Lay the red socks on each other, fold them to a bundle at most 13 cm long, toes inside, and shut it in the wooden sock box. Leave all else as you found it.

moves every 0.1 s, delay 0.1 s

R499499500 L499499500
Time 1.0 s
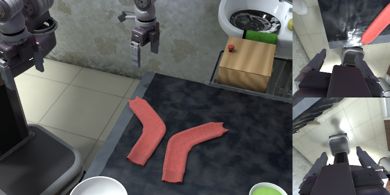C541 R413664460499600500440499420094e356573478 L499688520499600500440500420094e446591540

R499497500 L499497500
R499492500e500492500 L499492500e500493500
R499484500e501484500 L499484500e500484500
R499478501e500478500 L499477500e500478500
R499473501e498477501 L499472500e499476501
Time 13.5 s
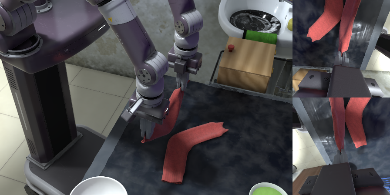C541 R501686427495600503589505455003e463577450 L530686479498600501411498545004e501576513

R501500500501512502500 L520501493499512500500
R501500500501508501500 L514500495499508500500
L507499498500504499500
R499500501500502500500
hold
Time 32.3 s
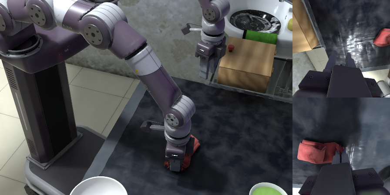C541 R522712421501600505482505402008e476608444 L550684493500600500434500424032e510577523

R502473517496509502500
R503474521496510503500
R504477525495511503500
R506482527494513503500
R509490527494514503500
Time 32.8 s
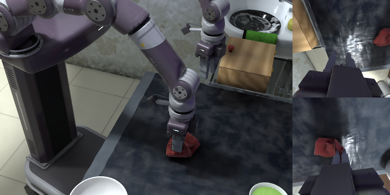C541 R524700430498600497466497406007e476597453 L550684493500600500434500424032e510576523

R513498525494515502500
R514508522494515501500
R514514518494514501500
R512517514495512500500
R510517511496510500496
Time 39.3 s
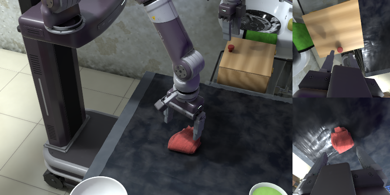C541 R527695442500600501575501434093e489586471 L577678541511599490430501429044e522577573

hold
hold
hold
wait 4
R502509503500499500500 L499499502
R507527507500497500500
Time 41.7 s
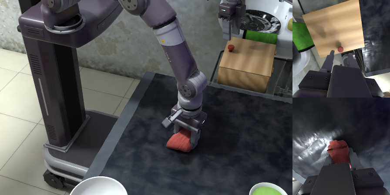C541 R531713446500600500581500441046e496602471 L577678542511599490430501428044e523577573

R496501497500499500490
R496501497500499499490
R496502497500500499490
R498502497499500500490
R498501497499500500490
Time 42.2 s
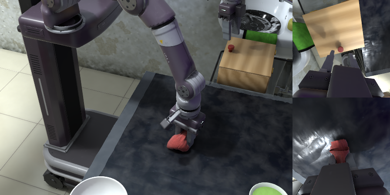C541 R530713445500600500581500441027e495601470 L577678542511599490430501428044e522577573

R499501497499499500490
R499501498500499500490
R499501499500500500491
R499501499499500499492
R499501500499500500492
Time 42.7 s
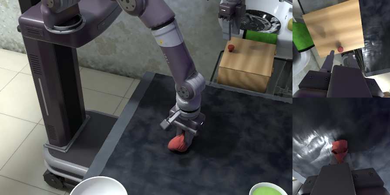C541 R530713444500600501581500441015e495602470 L577678542511599490430501428044e522577573

R499501499500500500493
hold
hold
hold
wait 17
R500496501
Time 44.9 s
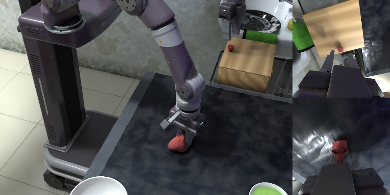C541 R530713444500600500581500441015e495602470 L577678542511599490430501428044e522577573

R500490502 L499499500500500500497
R501478505500501500500 L500501500
R502469510500503500500 L500504500
R505462518500507499500 L501510501499499500500
R507460525500511499500 L503515500
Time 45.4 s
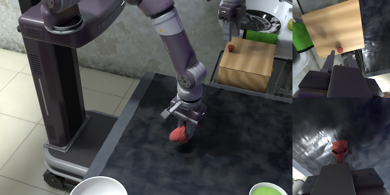C541 R531704447500600500579500439015e494595472 L577679541511599490430501428041e523578573

R509461531501514499500 L504517499
R511464536502516499500 L503518499
R513469542502518499500 L502516499
R514473545502519499500 L501514499500500500497
R514479548501519499500 L500512500
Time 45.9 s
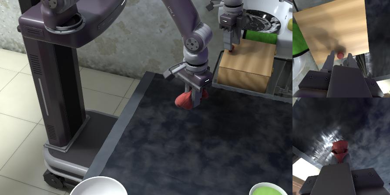C541 R536686465503600500560499420014e492579484 L579689541510599490431500428041e526584571

R515483549501519498500 L500508500500500500492
R515489550502519498500 L500504500
R516492550502518498500 L500501500499500500491
R515495549502517499500
R514495546502516499500
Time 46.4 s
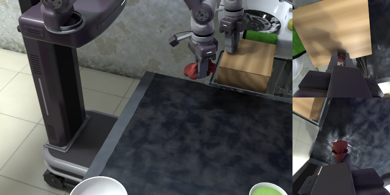C541 R544680490506600500531498405014e493573500 L579692540510599490431499428023e528587571

R511496536501513499500
R507497524501509499500
R503498512501505499500
hold
hold
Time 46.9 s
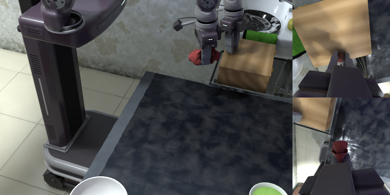C541 R548678503507600500515499401014e495573508 L579692540510599489431499428023e528587571

hold
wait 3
L500493500498500500500
L502485499495499500500
L505474498491498500500
L509465496488497501500
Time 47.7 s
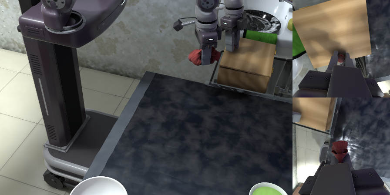C541 R549678503507600500515499401014e495573508 L579689540510599486431497428024e527586572

L515460494486496501500
R500500501 L520459493486494501500
R502499501500501499500 L525462492486492501500
R505499503 L529465490486491501500
R513499508501501497500 L533470489488489501500
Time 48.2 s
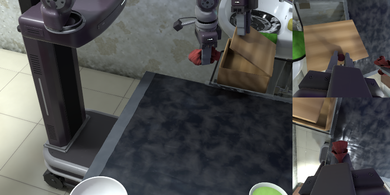C541 R549678503507600500514499401014e495573508 L588671537509593464438477425024e528580579

R521500514501501495500 L536474488489488500500
R531501520502501492500 L538480487490487499500
R538502526502501490500 L536485488492487499500
R542503529502500489500 L529490490495489499500
R543504529501500488500 L520494493497493499500
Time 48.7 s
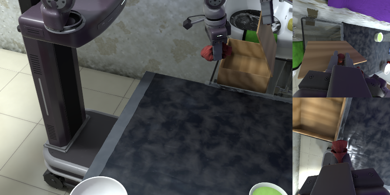C541 R562679512517599502513500401014e499577512 L606658531517585450454462420024e534586581

R541505527501500490500 L509497496498496499500
R538506524501501492500 L502499499
R535507521501501493500
R531507518501500494500
R524505513501500495500
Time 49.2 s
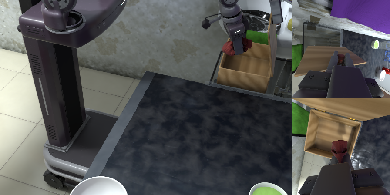C541 R583683525531595504513499401014e506590519 L611657529521583449460460418023e536590580

R516503509
R507501505
hold
R499499499
hold
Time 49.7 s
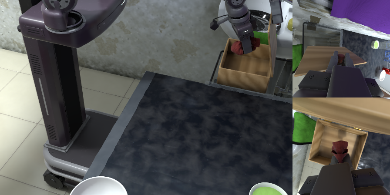C541 R591685530535593505514500401014e509597522 L611657529521583449460460418023e536590580

hold
hold
R499500500
R500505500
R501512500
R502523500501500499500
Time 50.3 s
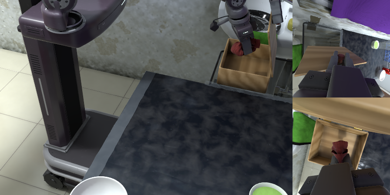C541 R591686530535594505514500401014e510598522 L611657529521583449460460418023e536590580

R502532501
R502536501
R501534501
R501529500
R500524500
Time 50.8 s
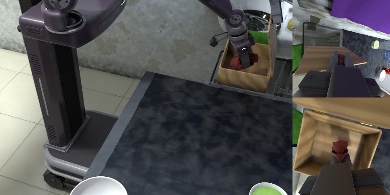C541 R593703530535593505514500401014e513611522 L611657529521583449460460418023e536590580

R499516500
R499509500500500499540
R498504500500500500540
R499501500500500500540
R499498500500500500531
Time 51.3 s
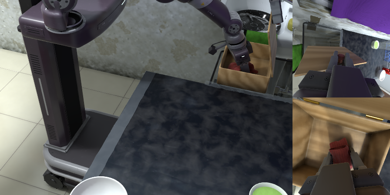C541 R593710530536593505514500401054e513619522 L611657529521583449460460418023e536590580

hold
hold
hold
R499495500
R499490500
R499482499
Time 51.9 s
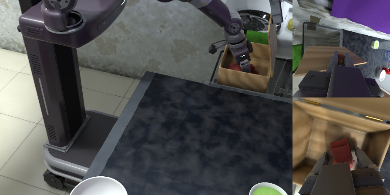C541 R593708530536593505514500401085e513618522 L611657529521583449460460418023e536590580

R498475499
R497466499
R494461498
R489459495
R483462492500500502500
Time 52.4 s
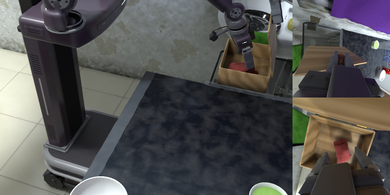C541 R591693530536593505514500401085e512605522 L611657529521583449460460418023e536590580

R474470487500500504500
R468479483499500505500
R470487483499500504500
R478493488500500503500
R488497494500500502500
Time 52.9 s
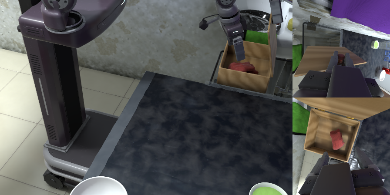C541 R579681523532595505514500401085e504586518 L611657529521583449460459418023e536590580

R495499497
R498499499
hold
R498499499
R492498496500500502500
R483497490499500504500 L497500500501501499500
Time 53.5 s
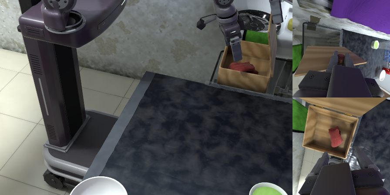C541 R576681522530595505514500401085e503584517 L611657529521583449460459418023e536590580

R471495482499500507500 L491502502502503500500
R461495475498500509504 L484504504503505500500
R454495471498500511500 L475508508504508500500
R454495470498500512505 L468513510506511500500
R461496475499500511500 L464520512509512500500
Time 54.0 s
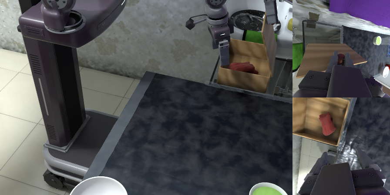C541 R561679512518598502514500401089e498577512 L606658531518585450454463420024e533585581

R472497481499501508500 L463525513511512500500
R485498489 L465530512513511500500
R494499496499500502500 L469533511514510499500
L474535510514509499500
L478536508514507499500
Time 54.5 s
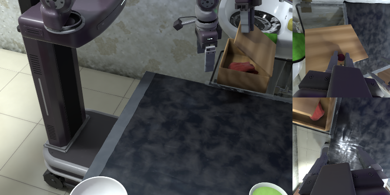C541 R549677503507600501514500401094e494573508 L588671537510593465438479425024e528580579

L484533506512505498500
R499499500 L488528504511503498500
L492521502508502499500
L495514501505501499500
L497508501503500499500
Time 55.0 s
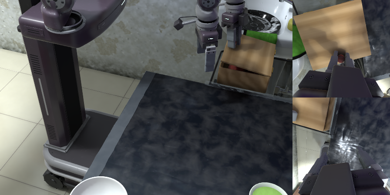C541 R549677503507600501514500401094e494573508 L580688540510598485431496428024e527585573

L498505500502500500500
L498503500502500500500
L499502500
L499501500
L499501500
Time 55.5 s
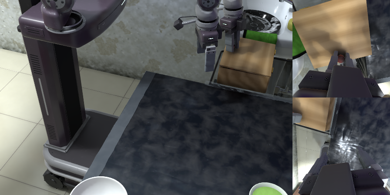C541 R549677503507600501514500401094e494573508 L579691541511599489431499428024e527587571

L499501500501500500500
hold
L499500500
L499500500
L499501500
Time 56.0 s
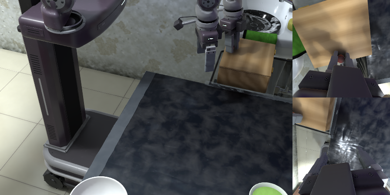C541 R549677503507600501514500401094e494573508 L579692541511599490431500428023e528587571

hold
L499500500501500500500
hold
hold
L499501500500500499503
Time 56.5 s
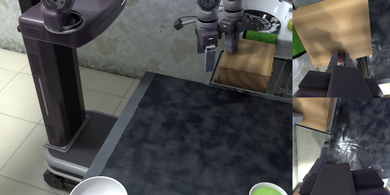C541 R549677503507600501514500401094e494573508 L579692541511599491431501428023e528588570

hold
L499500500500500500511
L499498500
L498495500499500500507
L497489501
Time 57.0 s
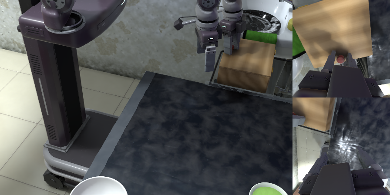C541 R549677503507600501514500401094e494573508 L579693541511599491431501428037e528588570

L495481503499500500512
L490473505
L484466506500501500526
L475464508
L470466509500500501511
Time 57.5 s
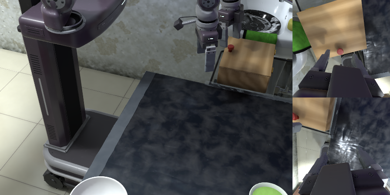C541 R549677503506600501514500401094e494573508 L575682542511599490431500428083e523578573

R499499500500500500500 L474474508
L481483506
L490492503
L496497501
hold
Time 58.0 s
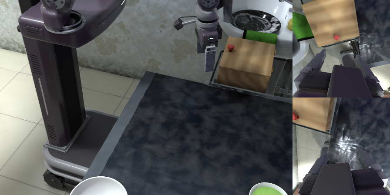C541 R549677503506600501514500401094e494573508 L565670545511599490431500428094e513567577

hold
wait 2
L499499500
L499499499
hold
hold
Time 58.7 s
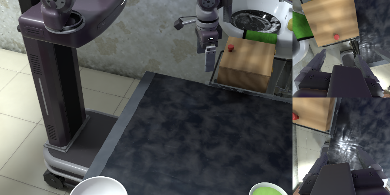C541 R549677503506600501514500401094e494573508 L564670545511599490431500428094e513567577

hold
hold
hold
hold
hold
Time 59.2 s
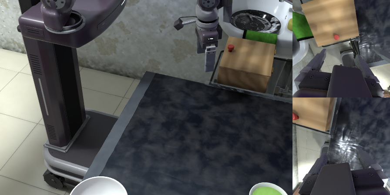C541 R549677503506600501514500401094e494573508 L564670545511599490431500428094e513567577

hold
hold
hold
hold
hold
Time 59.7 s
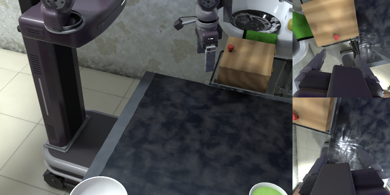C541 R549677503506600501514500401094e494573508 L564670545511599490431500428094e513567577

done
